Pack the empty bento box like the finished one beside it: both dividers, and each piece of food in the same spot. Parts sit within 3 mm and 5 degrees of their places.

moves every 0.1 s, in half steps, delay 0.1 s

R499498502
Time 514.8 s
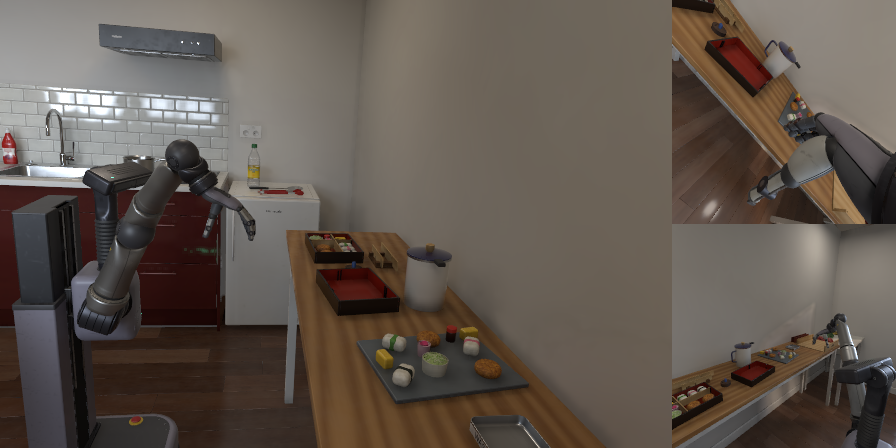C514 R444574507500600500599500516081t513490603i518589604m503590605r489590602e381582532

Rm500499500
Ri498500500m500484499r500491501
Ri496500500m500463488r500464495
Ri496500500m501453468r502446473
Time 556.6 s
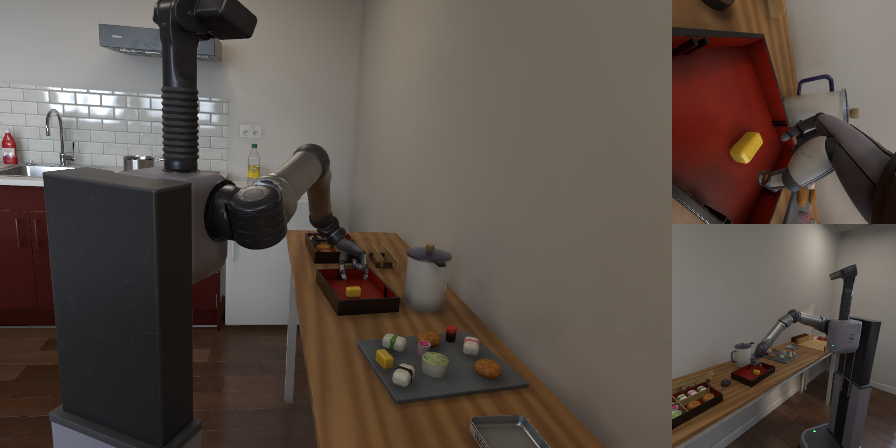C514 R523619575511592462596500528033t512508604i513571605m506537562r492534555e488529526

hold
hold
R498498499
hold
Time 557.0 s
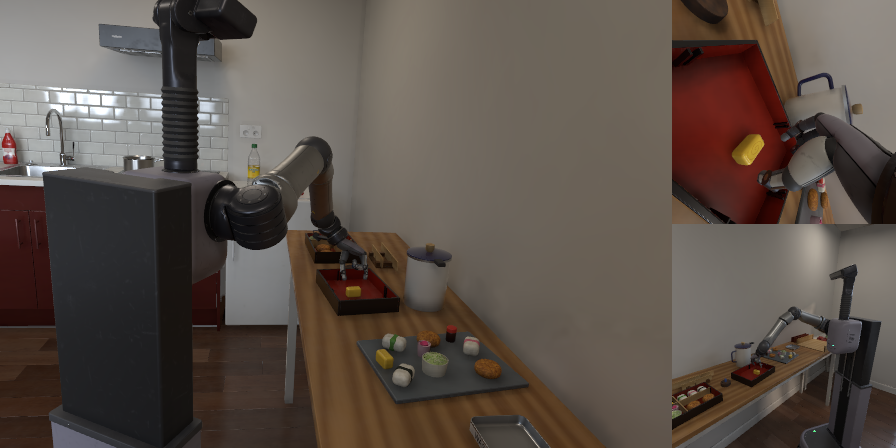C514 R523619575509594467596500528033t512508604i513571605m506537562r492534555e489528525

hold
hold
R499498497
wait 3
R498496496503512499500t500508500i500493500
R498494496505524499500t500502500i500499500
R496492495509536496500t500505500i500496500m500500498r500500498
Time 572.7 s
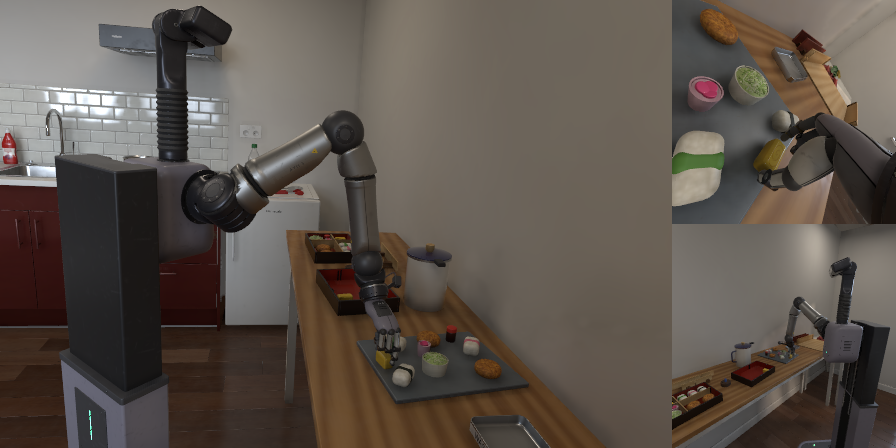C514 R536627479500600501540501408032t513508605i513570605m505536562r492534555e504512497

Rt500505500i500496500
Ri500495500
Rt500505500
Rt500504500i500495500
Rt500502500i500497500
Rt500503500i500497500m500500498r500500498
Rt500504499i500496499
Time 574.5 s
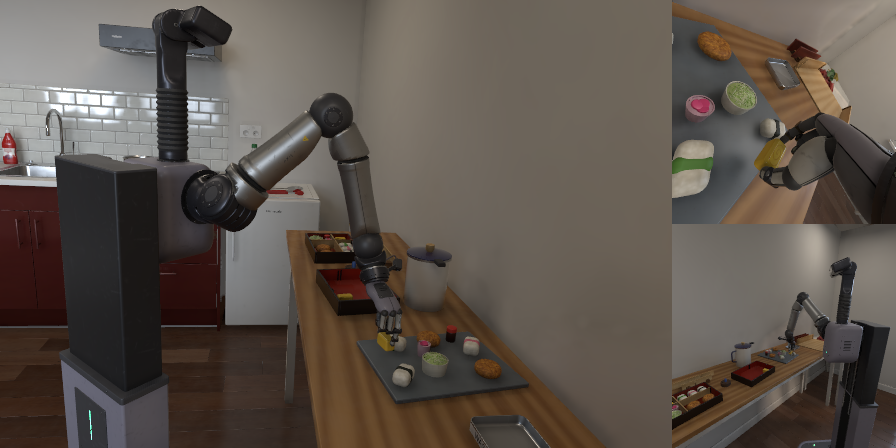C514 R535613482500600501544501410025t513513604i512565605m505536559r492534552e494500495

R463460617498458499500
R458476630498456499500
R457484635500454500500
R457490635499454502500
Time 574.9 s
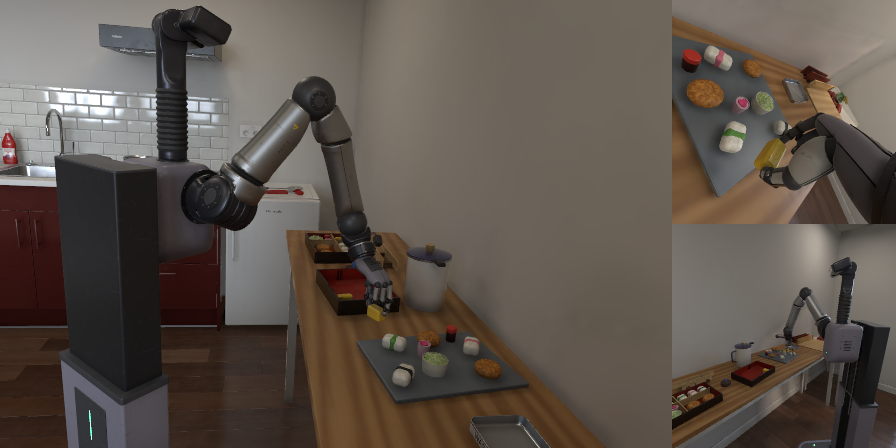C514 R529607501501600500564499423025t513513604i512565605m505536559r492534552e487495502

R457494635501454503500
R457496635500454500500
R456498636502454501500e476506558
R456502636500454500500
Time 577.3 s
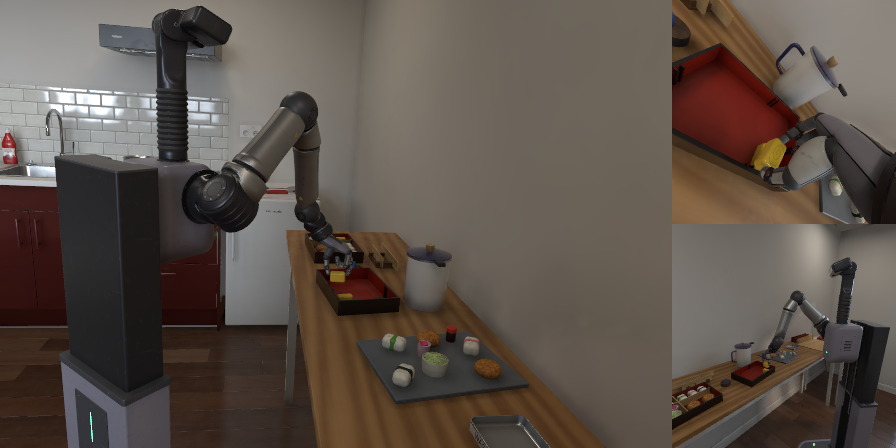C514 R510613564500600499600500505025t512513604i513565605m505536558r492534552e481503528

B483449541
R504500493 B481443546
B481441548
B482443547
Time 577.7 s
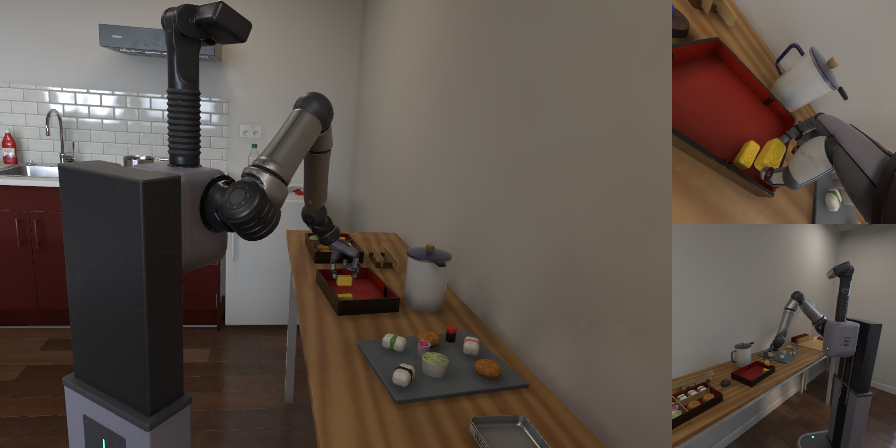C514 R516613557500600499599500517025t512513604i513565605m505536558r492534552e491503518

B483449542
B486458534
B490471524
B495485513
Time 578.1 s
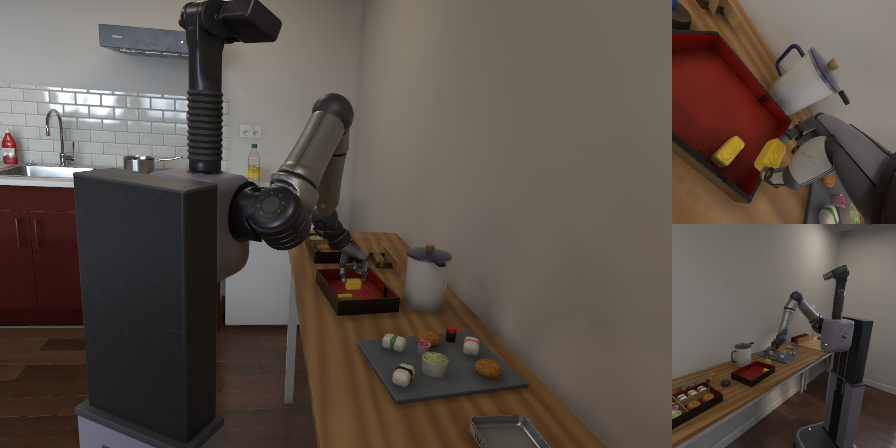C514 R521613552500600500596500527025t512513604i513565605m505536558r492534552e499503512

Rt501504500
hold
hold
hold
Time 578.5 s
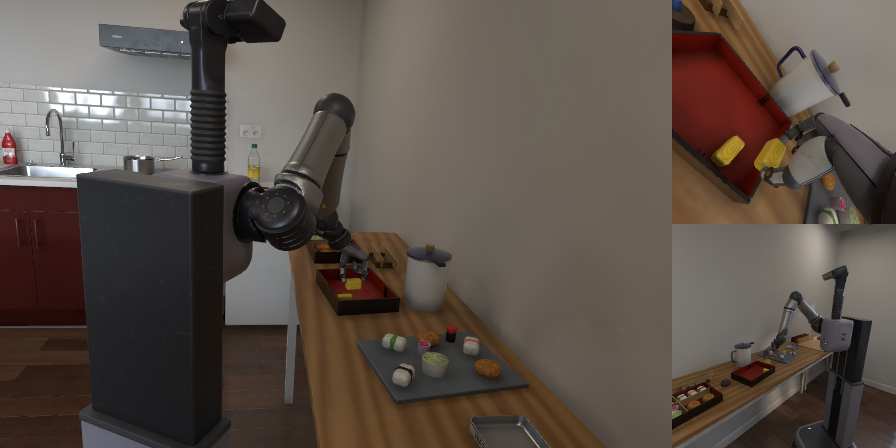C514 R520613553500600499596500528025t512513605i513565605m505536558r492534552e500503511

hold
hold
hold
R496518502
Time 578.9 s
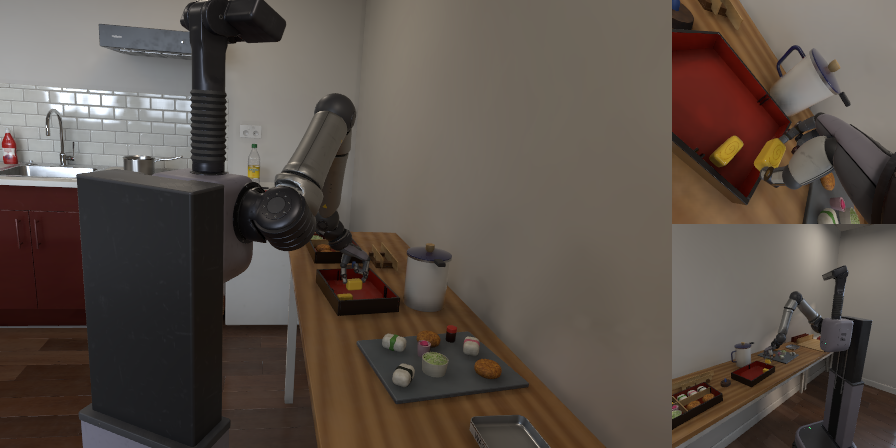C514 R521613553500600499596500528025t512513605i513565605m505536558r492534552e500503511

R496536502503502499500
R498546503
R499542502
R499540502
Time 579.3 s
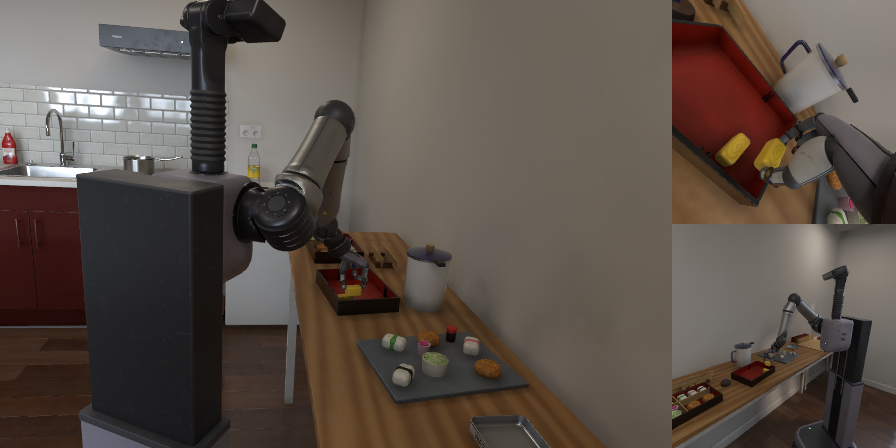C514 R521620553500600500596500527025t512513605i513565605m505536558r492534552e500508516

R498538499
R498534499
R498528499t502504500
R498520499
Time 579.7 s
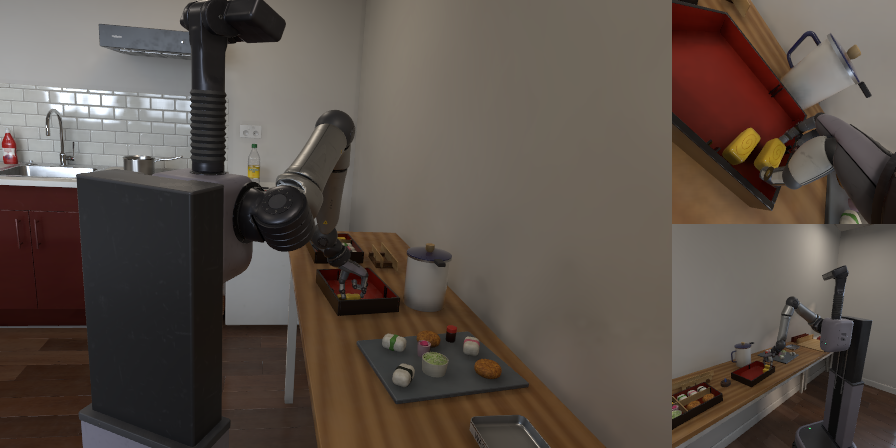C514 R521626553500600500596500527025t513513605i513565605m505536558r492534552e501513519

R498514499
R498508499
Rt500503500i500497500
Rt500501500i500499500
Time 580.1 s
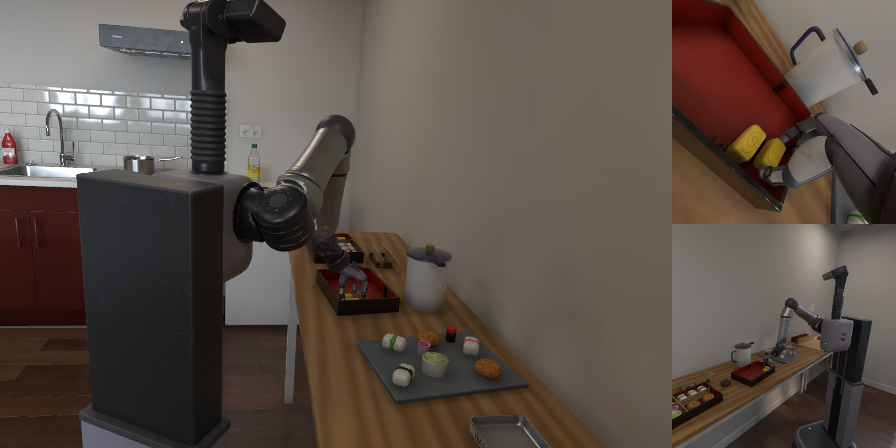C514 R521628553500600500596500527025t514513605i513565605m505536558r492534552e501515520

Rt500499500i500501500
Rt500498500i500502500
Rt500497500i500502500
Ri500502500
R498500499499500502500i500501500m500500501r500500501
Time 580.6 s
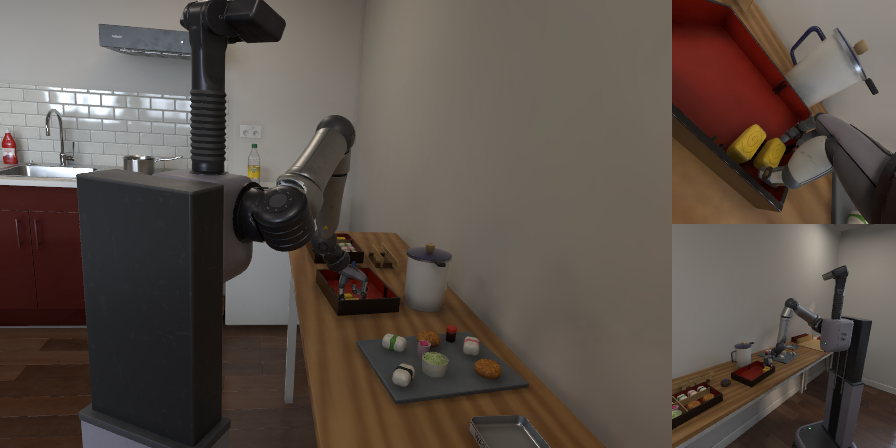C514 R521628553500600500596500527029t514510605i513568605m505536558r492534552e501515520

R500498500498500508500t499499500m500500503r500500502
R500496500497500514500t499500500
R502494501495500518500m500500503r500500502
R502494501494500519500
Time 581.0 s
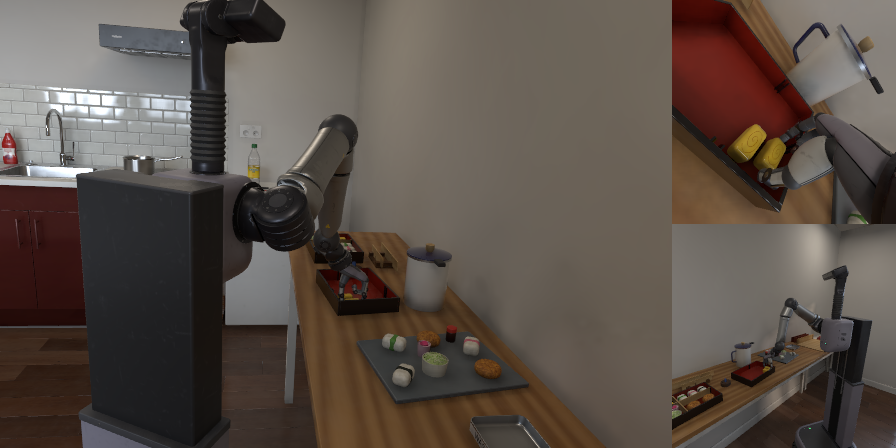C514 R521628553494600498596506527030t513510605i513568605m505536561r492534554e504514519

R502494501494500519500r500500501
R502494501495498520500r500500501
R502494501495498520500
R503494499495498520500
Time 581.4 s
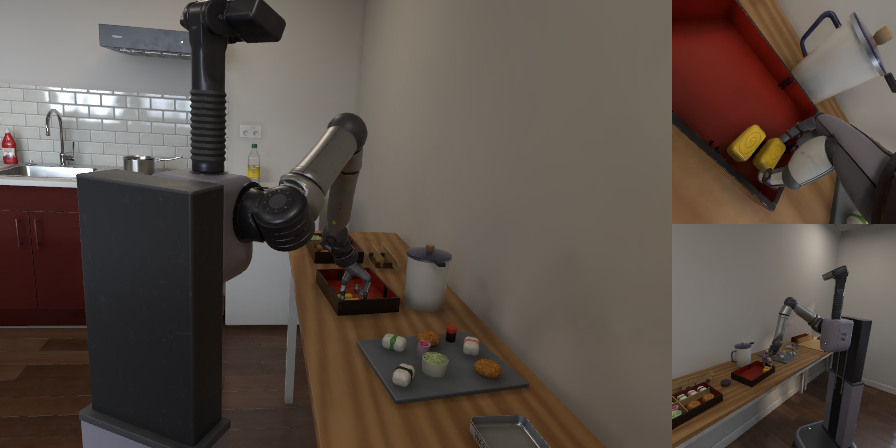C514 R521627553482598495594519527030t513510605i513568605m505536562r492534555e509513515

R503494499494500522500
R503494502494500522500m500500501
R503494502495500520500
R502496501494500519500
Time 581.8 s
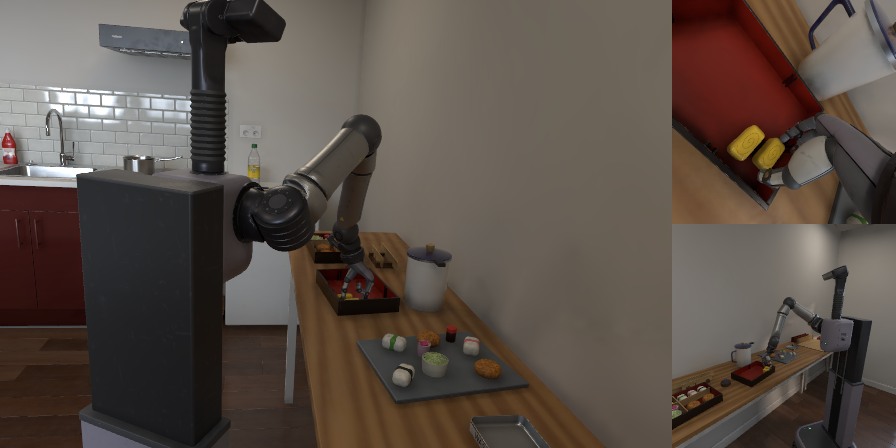C514 R522626554470595492591531527030t513510605i513568605m505536562r492534555e517514510

R494496499
R489498496
R484498496e492494502
R484498496e488494505
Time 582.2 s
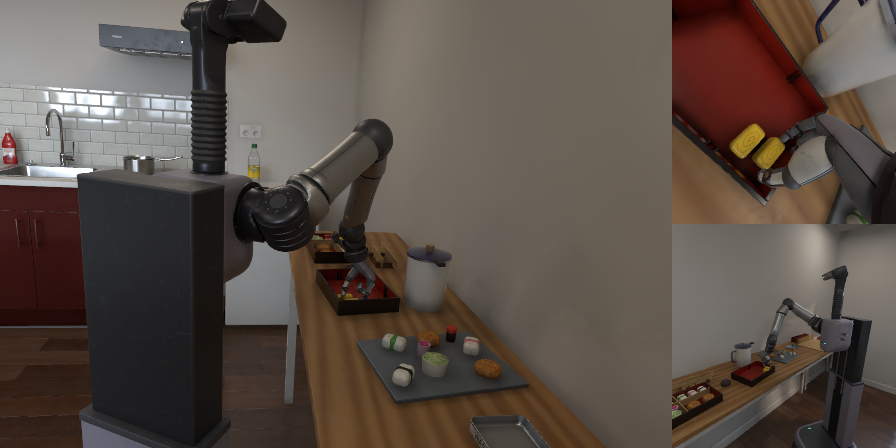C514 R521626553464593490589537526030t513510605i513568605m505536563r492534555e520515508

R488498498e491496504
Re496498502
hold
hold
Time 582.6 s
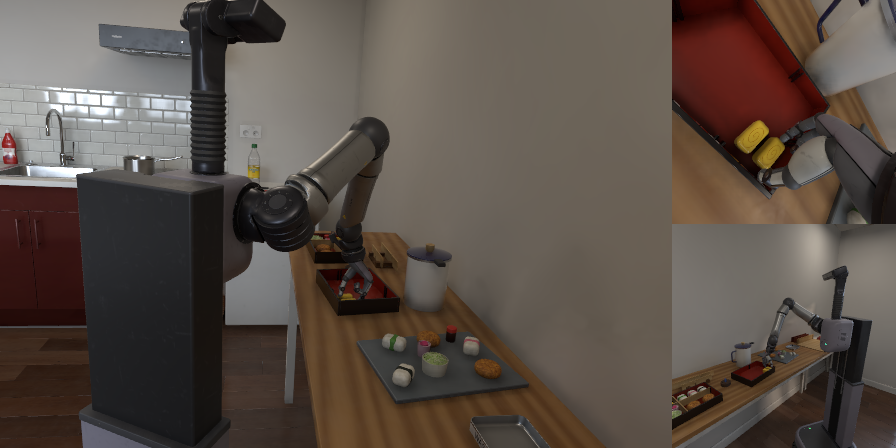C514 R519626553465593490589537526030t513510605i513568605m505536563r492534555e519514509

hold
hold
hold
R496498500
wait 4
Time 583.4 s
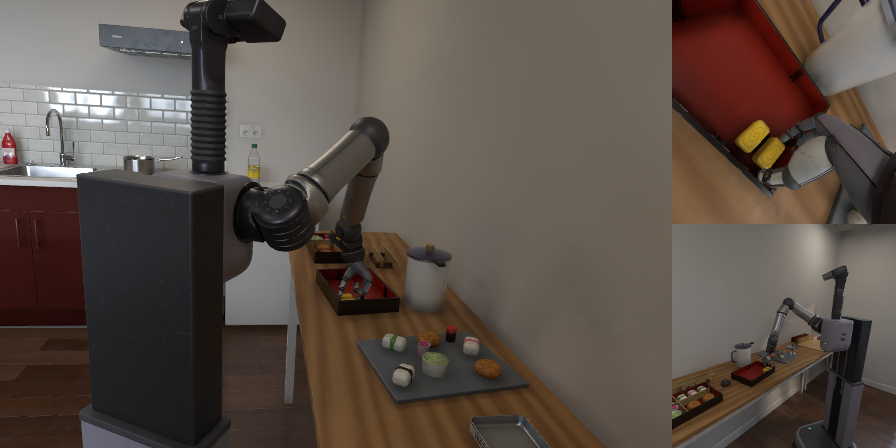C514 R519626553465593490589537526030t513510605i513568605m505536563r492534555e519514509

hold
R498498499
R500494500
R500482500
R498466499t500504500i500496500
R500442496501498498500t500505500i500495500
R508424491502498497500
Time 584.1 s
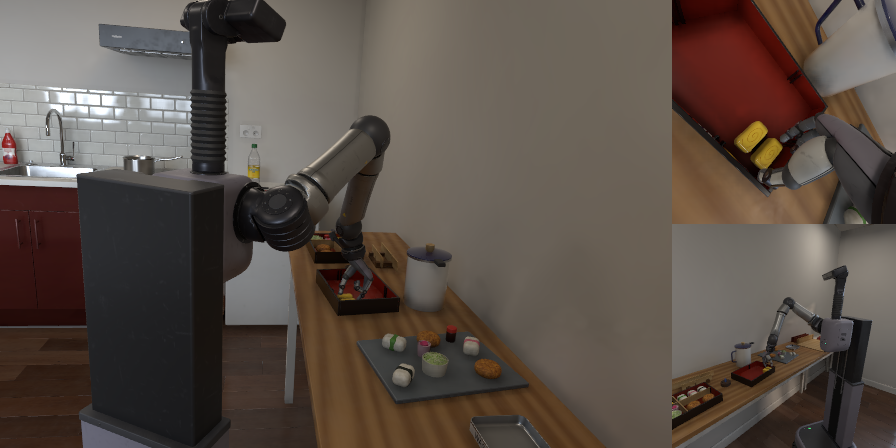C514 R519623553465593490589537526027t513511605i513566605m505536563r492534555e520511506

R536424473504494489500t500501500e504448437
R569438452507494483500t500504499i500496499m500500498r500500499e502450432
R597462436507492479500t500502500i500498500m500500499r500500499e502458436
R610478429507492479500t500504500i500497500m500500498
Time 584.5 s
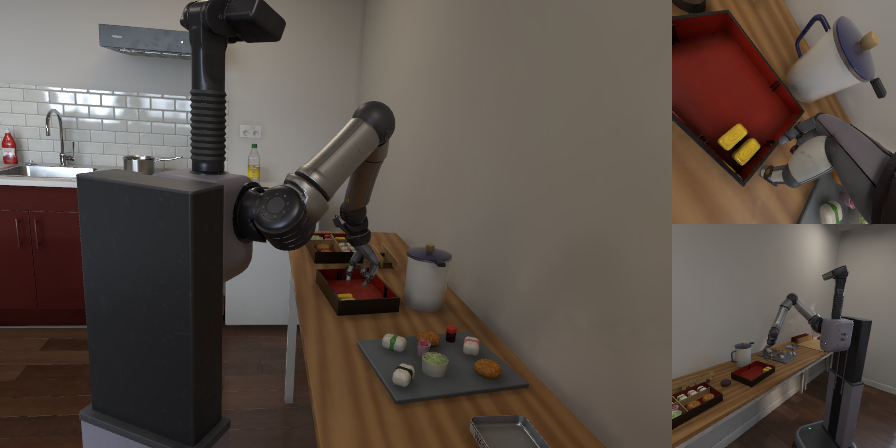C514 R527611548471595492591530530021t513515605i513562605m505536562r492534555e521503495

R613492427508490477500t499500500i500501500m500500501r500500501
R613500427508490477500r500500501
R603508432507490476500i500502500
R589514441507492476500t500499500
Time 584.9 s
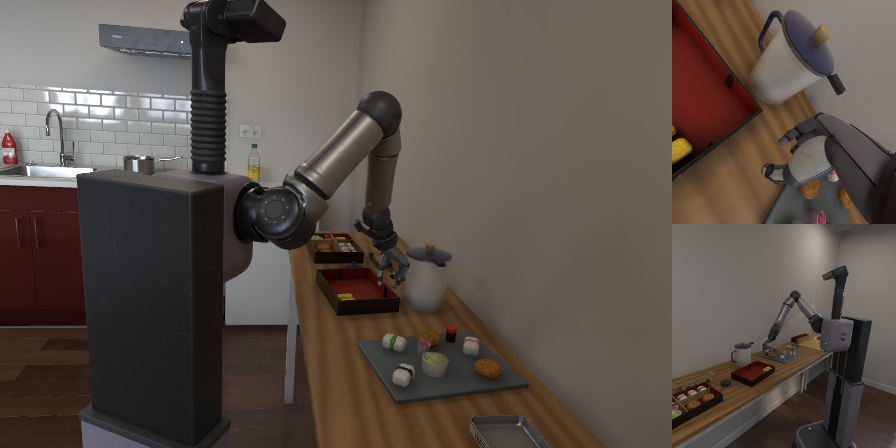C514 R547610536484599496592517536020t512516605i513562605m505536562r492534555e523501487

R565522454507492476500
R544526468508492477500
R523518483507492483500
hold
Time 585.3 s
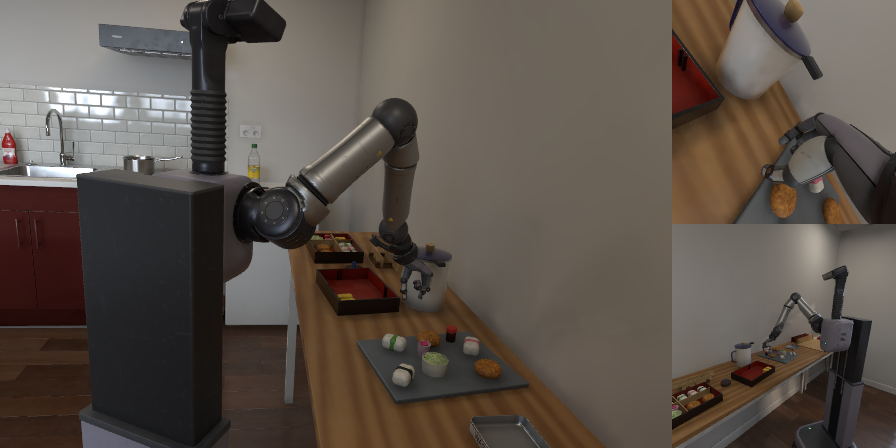C514 R559614528497600499591503541021t512516605i513563605m505536562r492534556e532507478

hold
hold
hold
B500501499
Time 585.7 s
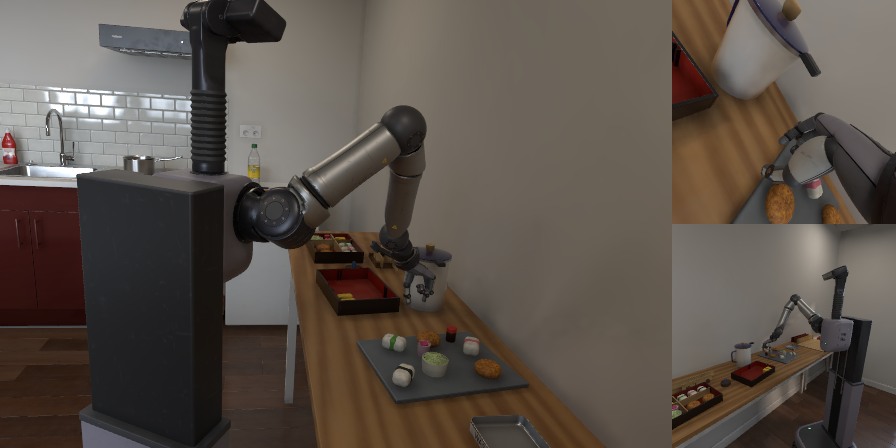C514 R560614528500600501591500542021t512516605i513563605m505536562r492534556e533507478

B498503490
B495508473
R496498500 B491513454
B489517441
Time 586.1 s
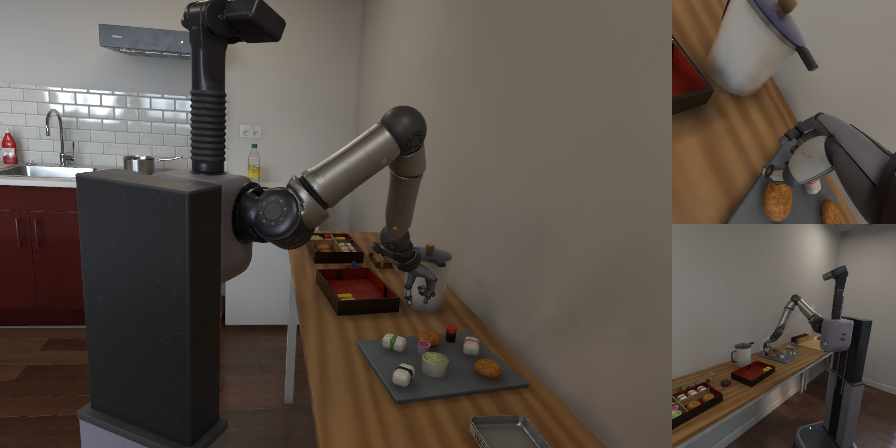C514 R561615522499600500593500538021t512516605i513563605m505536562r492534556e530507470

B488519437
B489518441
B491514451
B494509468
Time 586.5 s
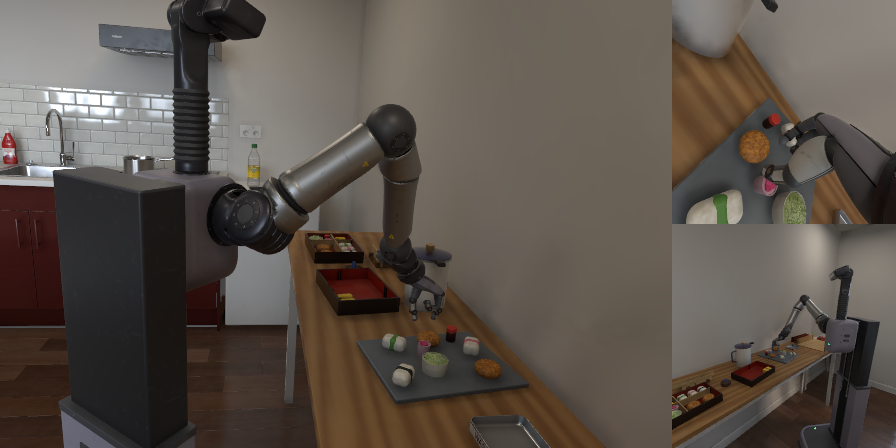C514 R560614498500600501598500521021t512516605i513563605m505536562r492534556e522507453

hold
hold
hold
hold
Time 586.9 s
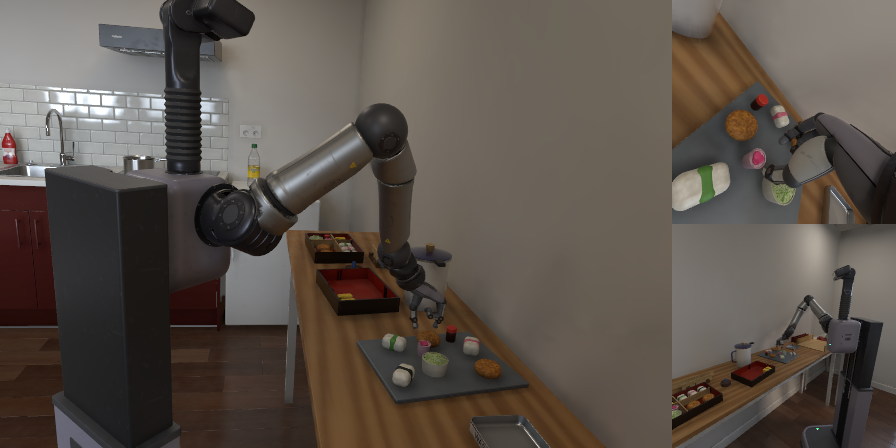C514 R560615493500600501598500517021t512516605i513563605m505536562r492534556e521507451

hold
hold
hold
hold
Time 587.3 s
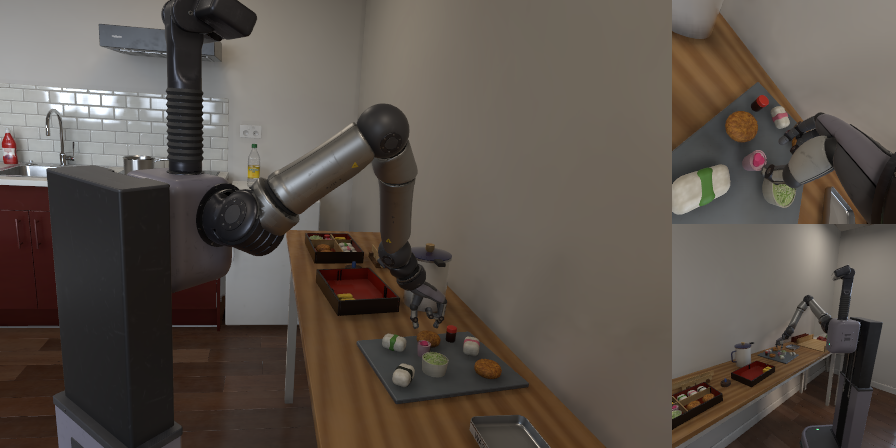C514 R560614493500600501598500517021t512516605i513563605m505536562r492534556e521507451

R500510500
R498522499
R499538497500502500500
R499544497
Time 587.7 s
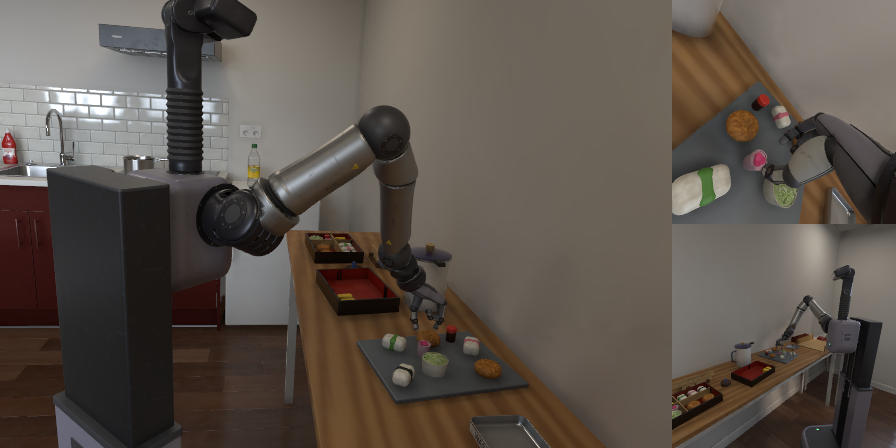C514 R560617493500600501598500517021t512516605i513563605m505536562r492534556e523510451

R501544498498502499500
R498538499
R497530501
R497522501
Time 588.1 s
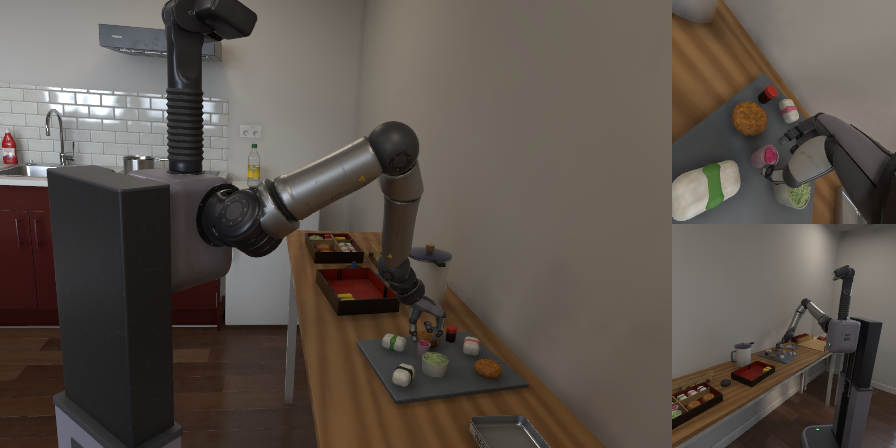C514 R560624492500600500599500516021t512516605i513563605m505536562r492534556e527516452

R499514502
hold
R497502501
R497500501
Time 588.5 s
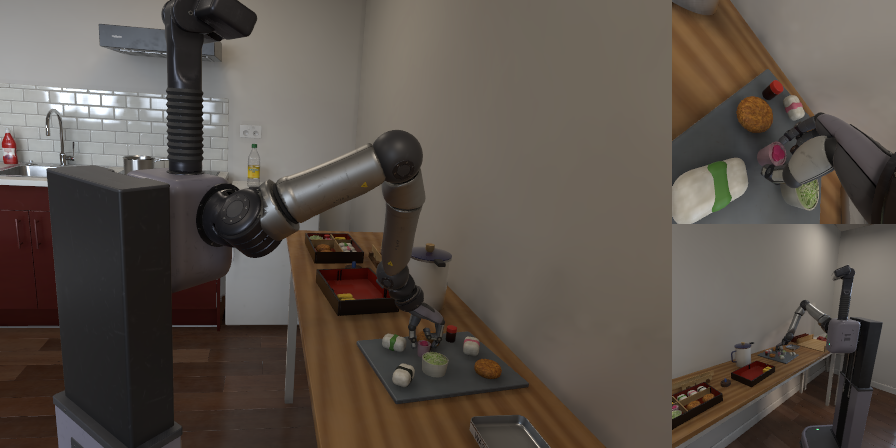C514 R560627492500600500599500516021t512516605i513563605m505536562r492534556e528518452

hold
Rt500504500i500497500
Rt500505500i500496500
Rt500505500i500496500
Rt500505500i500496500
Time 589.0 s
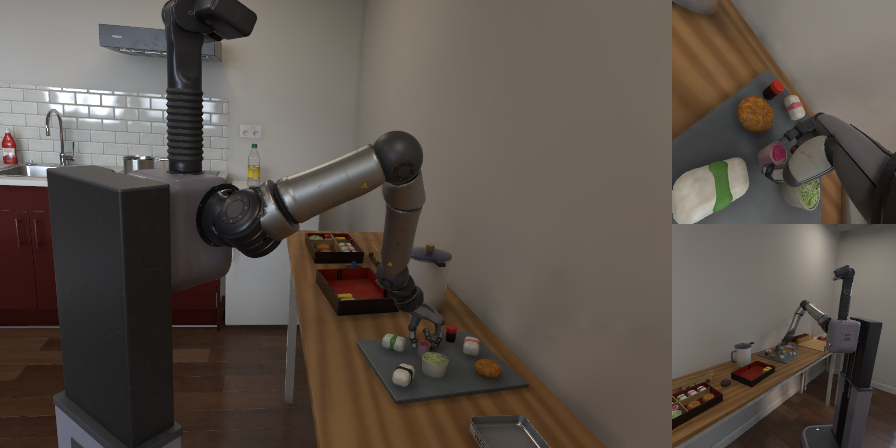C514 R560627492500600500599500516016t513519605i513560605m505536562r492534556e528518452

Rt500502500i500496500
Rt500503499i500497499m500500499r500500499
Rm500500498r500500498
Rt500505499i500496499
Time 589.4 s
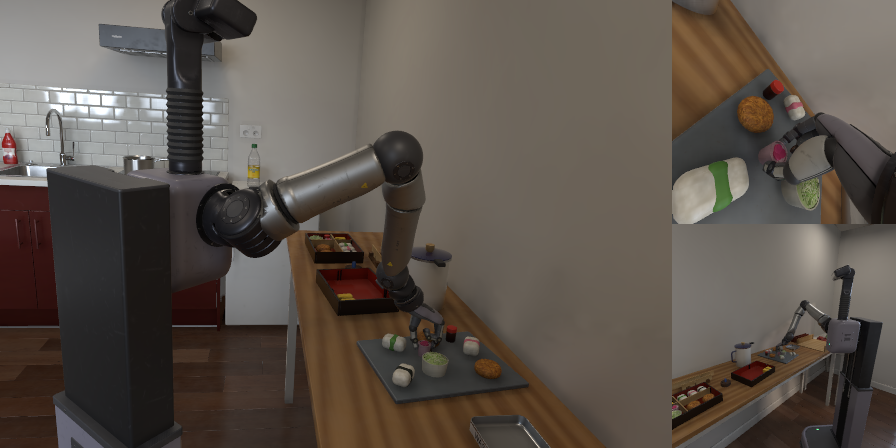C514 R560627492500600500599500516014t513520605i513559605m505536562r492534555e528518452

Rm500500498r500500498
hold
hold
R498482499m500500498r500500499
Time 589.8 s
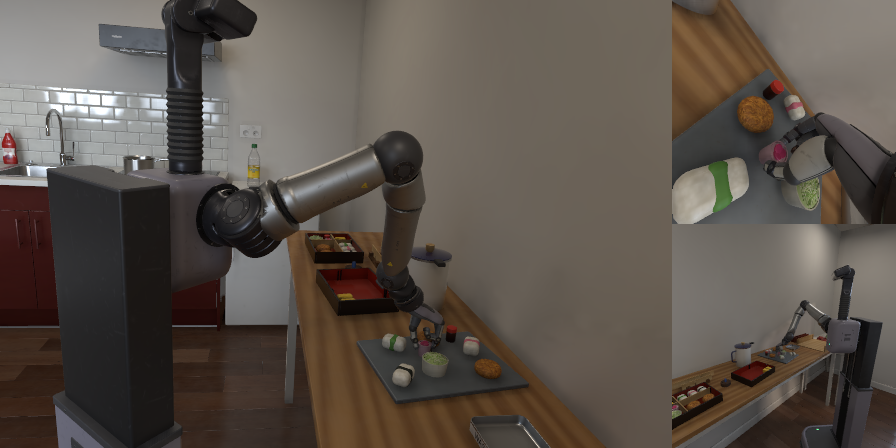C514 R560627492500600500599500516014t513521604i512559605m506536560r492534553e528518452

R498464499
R497436501e468448491
R493420508500498500500
R485418535500490500500
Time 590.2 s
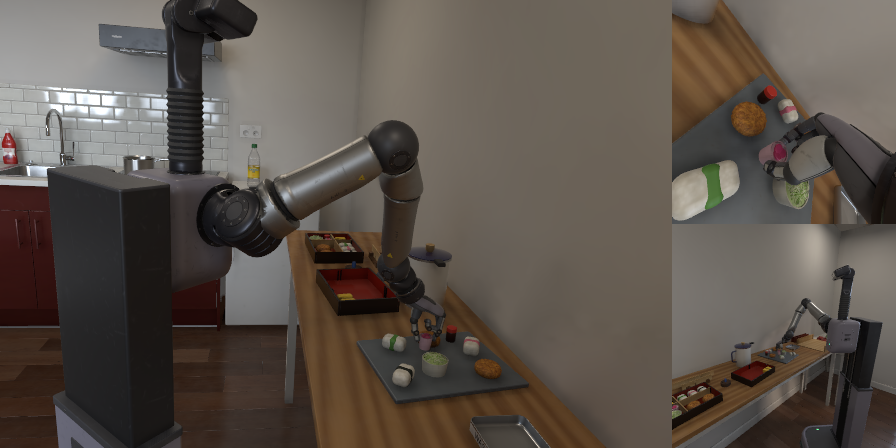C514 R560619492500600500599500517014t513521604i512559605m506536558r492534552e523511451

R470426568500480500500
R457444600500472500500
R450460619500470500500
R446476626500470500500
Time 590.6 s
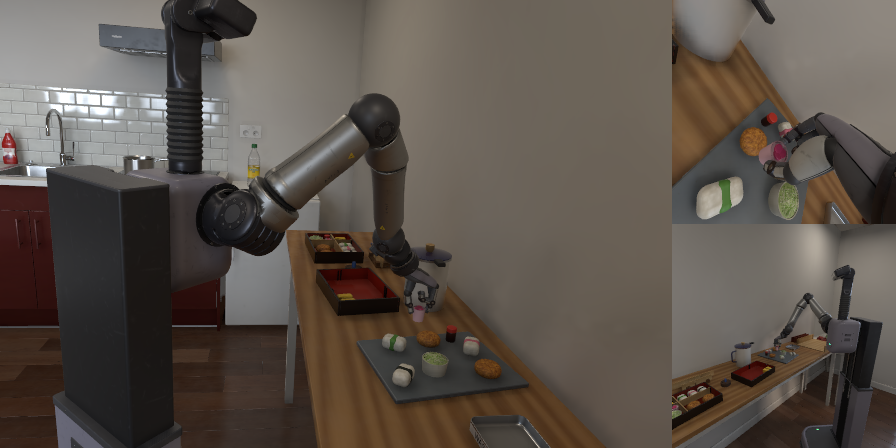C514 R554608506500600500595500530014t513521604i512559605m506536558r492534552e515502460

R444484629500470500500e474496582
R443490631500468500500
R443494631500468500500
R444498629500468500500
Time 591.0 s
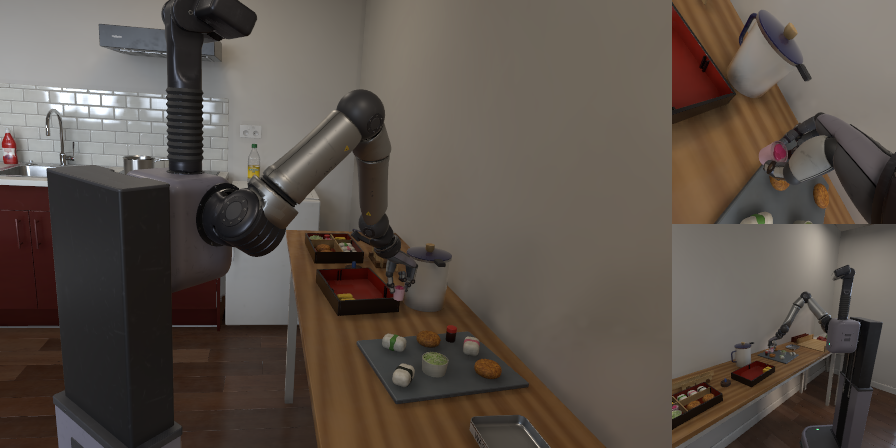C514 R545606529500600500588500547014t513521604i512559605m506536558r492534552e510502475

R443502628502470501500
R443508628502470501500
R445514625502470501500
R452524613500468500500
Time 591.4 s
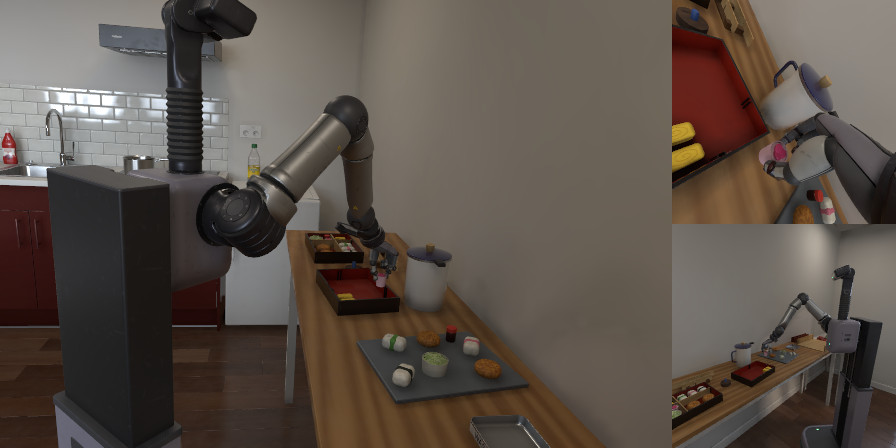C514 R536607550500600500579500562014t513521604i512559605m506536558r492534552e504506490

R459532596501468498500
R469536570501470498500
R479534545503472499500
R490522522502480501500e518526505
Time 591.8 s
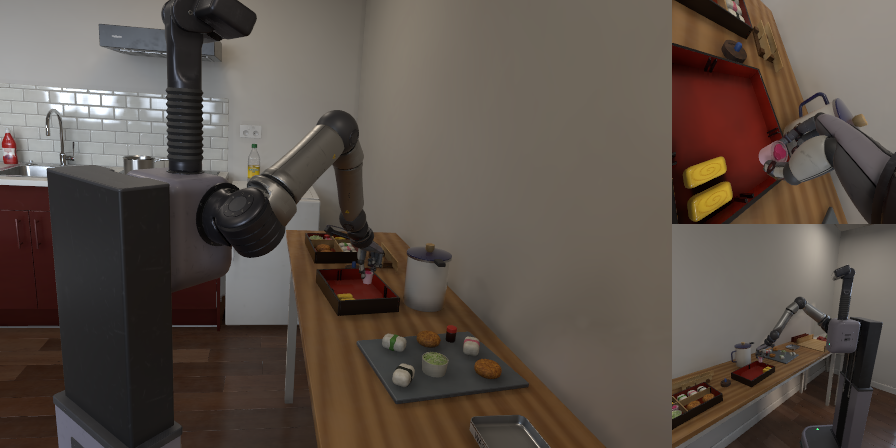C514 R530614564500600500566500575014t513521604i512559605m506536558r492534552e502513499

hold
hold
hold
hold
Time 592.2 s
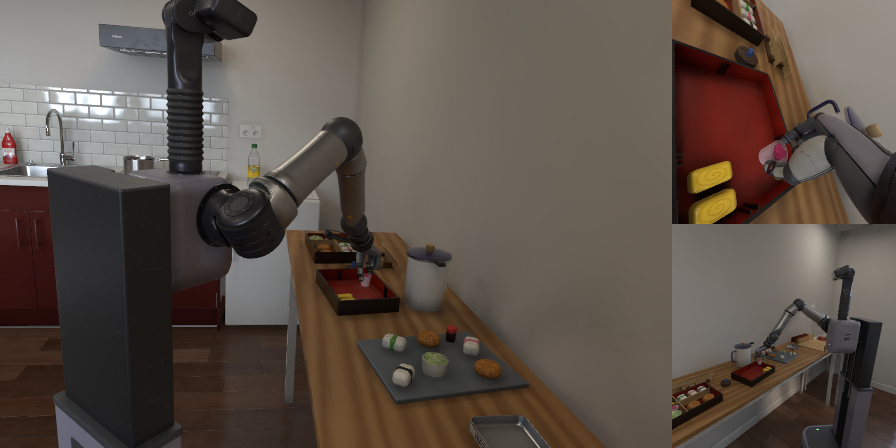C514 R529615565500600500562500578014t513521604i512559605m506536558r492534552e504515498

hold
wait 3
R499510502t499504499
R499522502
R499534502
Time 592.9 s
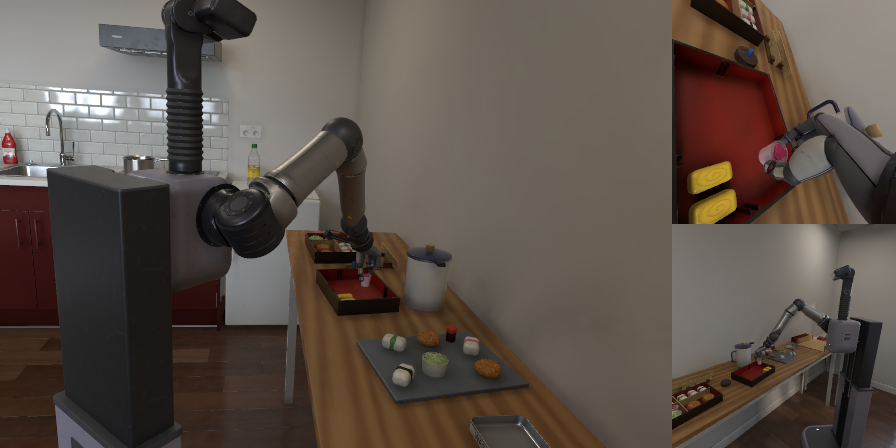C514 R530616566500600500563500578014t512521604i512559605m506536558r492534552e505516499

R500536500
R498538499
R498538499501500498500
R498536499
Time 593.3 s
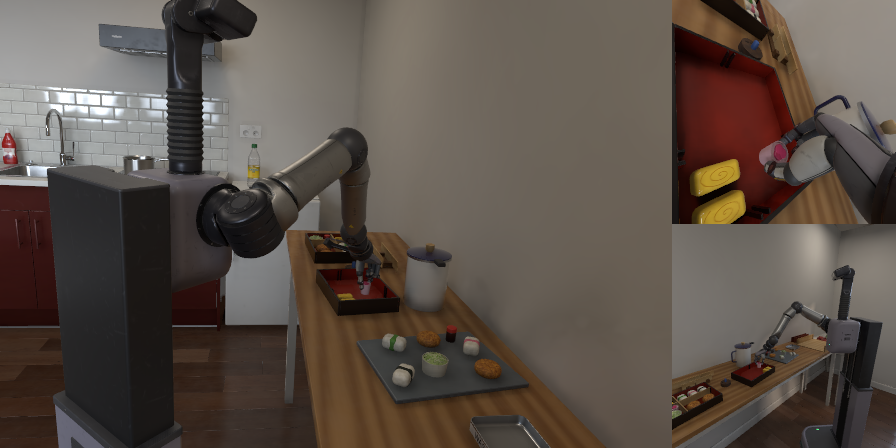C514 R530623566500600500563500578014t512521604i512559605m506536558r492534552e508522500

R498528499
R497520501
R496514500
hold
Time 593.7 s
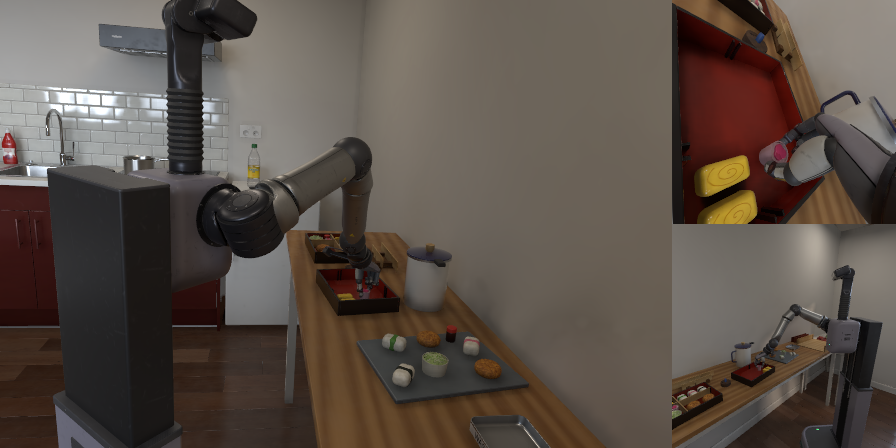C514 R530628566500600501563499578014t512521604i512559605m506536558r492534552e510526500

R498504499t501503500i501497500
Rt500501500i500499500
Rt500499500i500501500
Rt500498500i500502500
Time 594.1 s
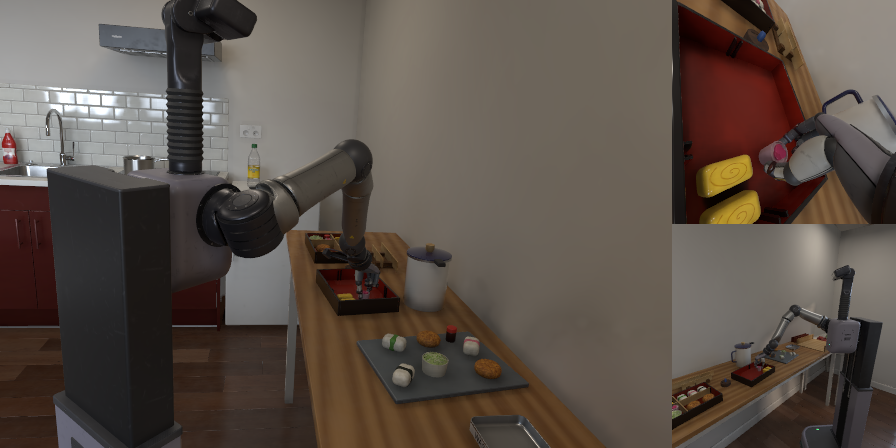C514 R530628566500600501563499578014t512521605i512559605m506536558r492534552e510526500

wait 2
Rt500498500m500500501r500500501
Rt501498500m500500503r500500502
Rr500500503
Rm500500503
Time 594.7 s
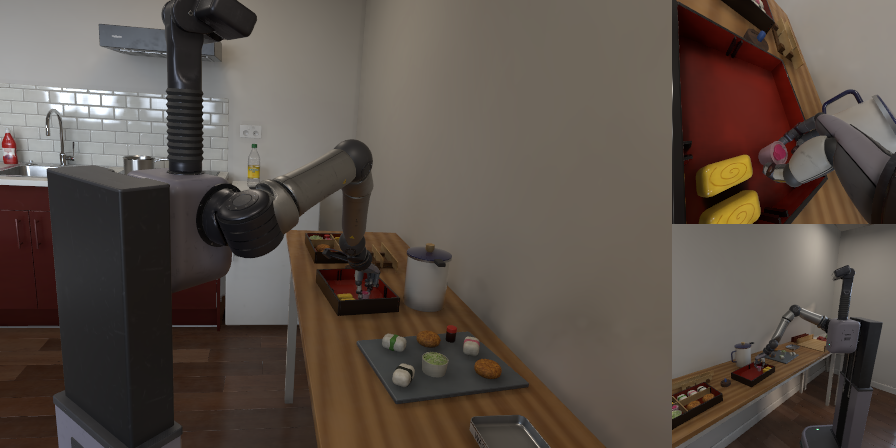C514 R530628566500600501563499578018t512518604i513561605m506536560r492534553e510526500

hold
hold
R498484499
R498468499i500499500
R499446497500502500500
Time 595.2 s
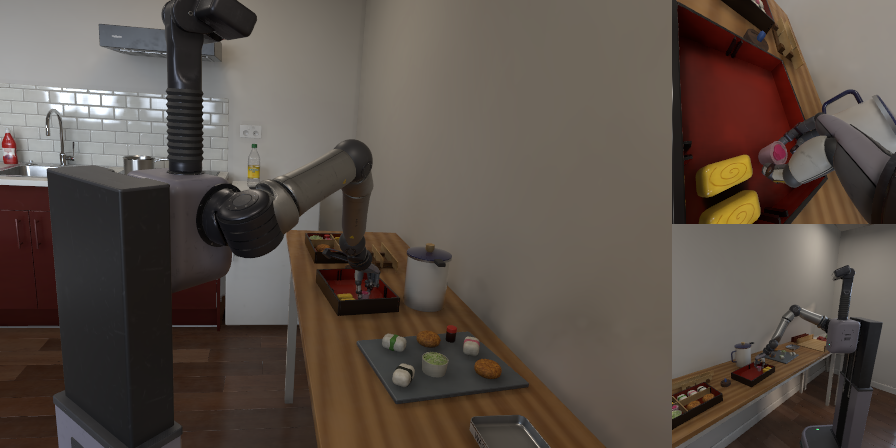C514 R530627566500600501563499578019t512518604i513561605m506536562r492534555e510525500

R504434493500504500500
R523432472498512499500e481442477
R546438448498522499500
R569452424500528500500
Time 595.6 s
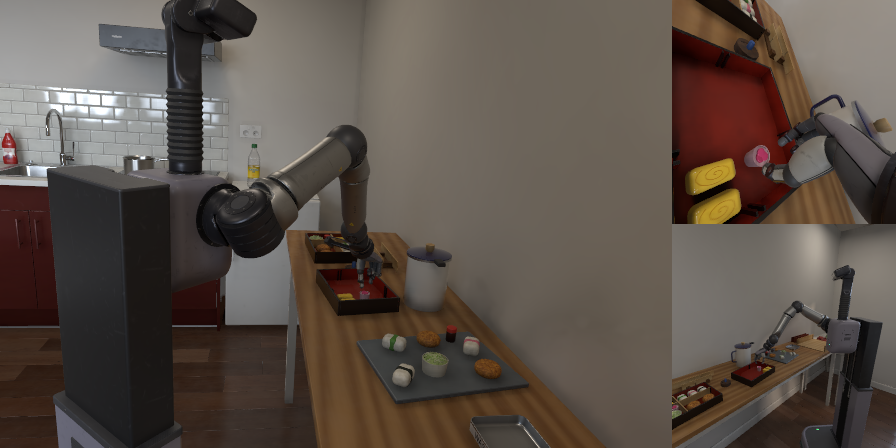C514 R532617563501600500566499575018t512517604i513561605m506536562r492534555e507515496

R580464412500530500500
R586476406500530500500
R586484406499530502500
R586490406500530500500
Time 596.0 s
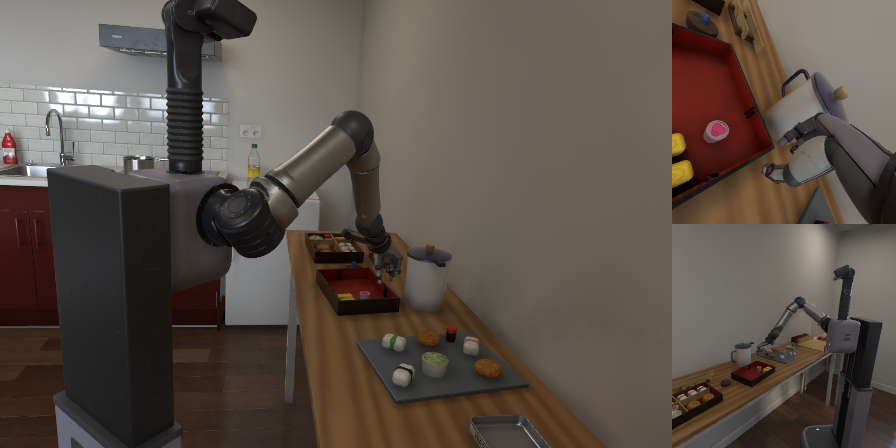C514 R546611549500600501578499563018t512517604i513561605m506536562r492534555e511510487

R586494406498530499500e529496450
R587500405498530499500
R587502405498530499500
R586510406500530500500
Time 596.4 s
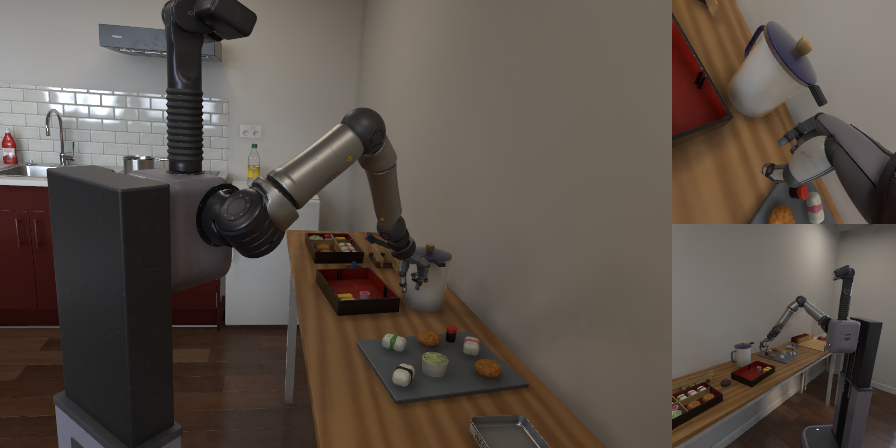C514 R561610533500600500588500548018t512517604i513561605m506536562r492534555e516510478

R581516411500530500500
R573526422500530500500
R560532435498530499500
R540536454498530499500
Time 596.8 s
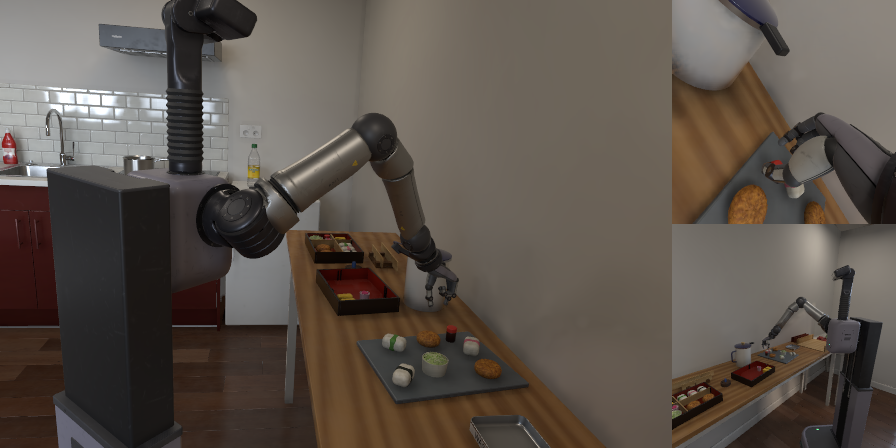C514 R575614518500600500595500532018t512517604i513561605m506536562r492534555e521514474

R526532471498528499500
R511522485500520500500
R503510495
hold
